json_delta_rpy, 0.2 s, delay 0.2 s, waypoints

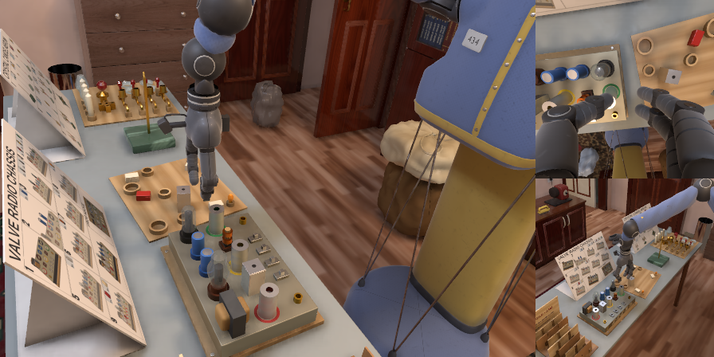R 846 -65 155, 1 -1 -100, -18 -98 1, 35, tips 0 -29 176, 15 28 179, -15 28 178. Base. Camera 1089 616 651, -42 -72 -55, -89 46 8

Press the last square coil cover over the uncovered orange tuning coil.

{"arm": {"position": {"x": 4.9, "y": -56.6, "z": -8.6}, "rotation": {"roll": -0.4, "pitch": 0.5, "yaw": 1.9}, "thumb": {"thumb_x": 0.0, "thumb_y": 0.4, "thumb_z": 0.1}, "index": {"index_x": 0.0, "index_y": -0.7, "index_z": -0.1}, "middle": {"middle_x": 0.0, "middle_y": 0.1, "middle_z": -0.1}}}
